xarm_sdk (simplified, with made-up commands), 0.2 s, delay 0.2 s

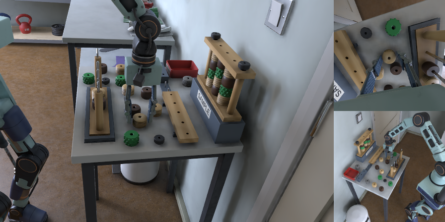R 568 47 36, 0 0 -100, -92 -39 0, 52. Camera 726 -631 541, -9 82 -57, 98 19 11
arm.set_servo_cartesian([568.2, 47.3, 36.4, 180.0, 0.0, -67.2])
arm.set_gripper_position(318)

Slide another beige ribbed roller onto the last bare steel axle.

arm.set_servo_cartesian([568.7, 47.5, 35.9, 180.0, 0.0, -67.2])
arm.set_gripper_position(182)
